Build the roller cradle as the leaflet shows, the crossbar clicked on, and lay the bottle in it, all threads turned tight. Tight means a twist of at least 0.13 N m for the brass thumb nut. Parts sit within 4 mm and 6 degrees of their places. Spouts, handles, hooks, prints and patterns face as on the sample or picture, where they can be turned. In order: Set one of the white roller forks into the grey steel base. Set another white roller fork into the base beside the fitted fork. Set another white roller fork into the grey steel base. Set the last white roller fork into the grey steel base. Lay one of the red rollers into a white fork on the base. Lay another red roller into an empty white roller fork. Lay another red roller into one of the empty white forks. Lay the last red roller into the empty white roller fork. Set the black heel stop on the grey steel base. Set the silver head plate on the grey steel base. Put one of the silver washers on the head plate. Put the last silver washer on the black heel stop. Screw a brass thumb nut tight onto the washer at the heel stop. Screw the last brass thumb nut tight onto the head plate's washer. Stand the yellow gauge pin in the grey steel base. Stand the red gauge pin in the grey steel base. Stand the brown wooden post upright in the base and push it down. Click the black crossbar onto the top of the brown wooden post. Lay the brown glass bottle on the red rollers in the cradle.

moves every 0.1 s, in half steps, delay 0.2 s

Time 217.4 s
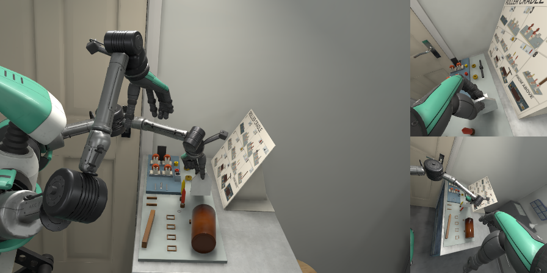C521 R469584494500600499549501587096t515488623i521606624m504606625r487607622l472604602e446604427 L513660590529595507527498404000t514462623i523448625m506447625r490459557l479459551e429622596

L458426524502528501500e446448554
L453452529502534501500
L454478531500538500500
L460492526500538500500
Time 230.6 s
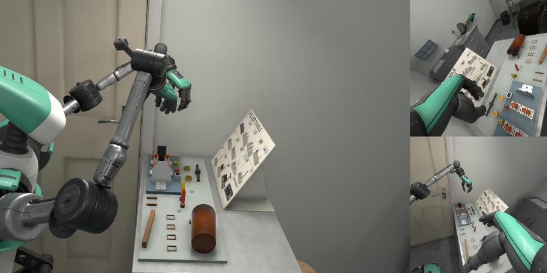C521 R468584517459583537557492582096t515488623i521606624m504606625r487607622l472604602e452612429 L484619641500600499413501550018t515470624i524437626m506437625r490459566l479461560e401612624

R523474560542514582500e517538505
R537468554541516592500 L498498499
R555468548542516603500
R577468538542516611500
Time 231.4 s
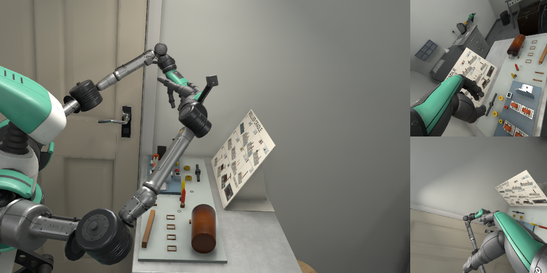C521 R493569536442453567557534574096t515488623i521606624m504606625r487607622l472604602e460633433 L484619641500600499413501550018t515470624i524437626m506437625r490459566l479461560e401612624

R687592477547514646500
R670614484545516633500
R606594521528522587500e505524518
R529548562499528533500e510482524
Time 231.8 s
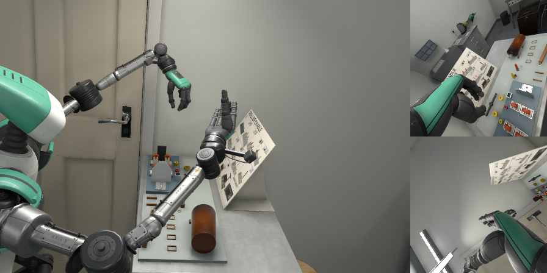C521 R533584531521412543521547586096t515488623i521606624m504606625r487607622l472604602e461647435 L484619641500600499413501550018t515470624i524437626m506437625r490459566l479461560e401612624

R480520588475528499500e511460528
R462518593461526485500e510456532
R456534592448524484500e507452529
R454554591437520487500e506446531
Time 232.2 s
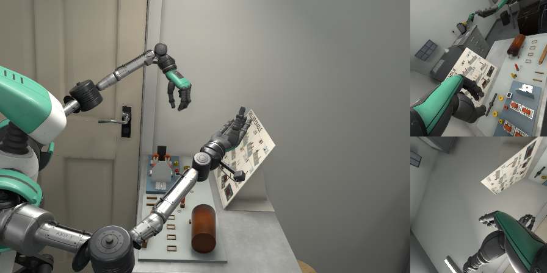C521 R535592546538419545532557575096t515488623i521606624m504606625r488607622l472604602e463642441 L484619641500600499413501550018t515470624i524437626m506437625r490459566l479461560e401612624

R470566585443516511500e506444545
R516562556474520557500e505454557
R559542512516530592500e505472564
R579536478545540601500e503492551
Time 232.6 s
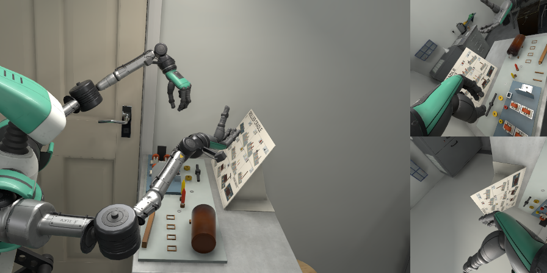C521 R532606564554444563531583547096t515488623i521606624m504606625r487607622l472604602e465633449 L484619641500600499413501550018t515470624i524437626m506437625r490459566l479461560e401612624

R575540462556544598500e502502544
R563546461557544594500e502506540
R546552467556544590500e500508539
R532560474553544585500e499506535
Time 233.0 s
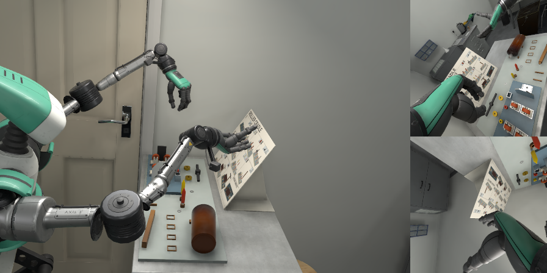C521 R549616556595482525493567574096t515488623i521606624m504606625r487607622l472604602e465632459 L484619641500600499413501550018t515470624i524437626m506437625r490459566l479461560e401612624

R518562478553546581500
R508562479549546580500
R498562485545544577500
R490560491541544571500
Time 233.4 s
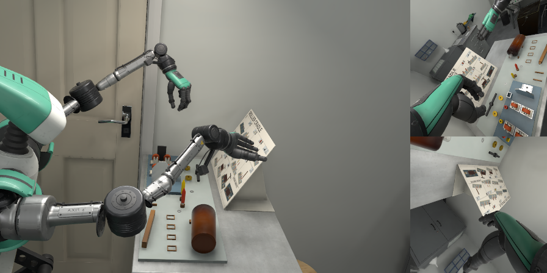C521 R553631550593536497492528596096t515488623i521606624m504606625r487607622l472604602e465634466 L484619641500600499413501550018t515470624i524437626m506437625r490459566l479461560e401612624

R485558496537542568500
R480552499533542563500
R475548501527540559500
R474542503524536554500
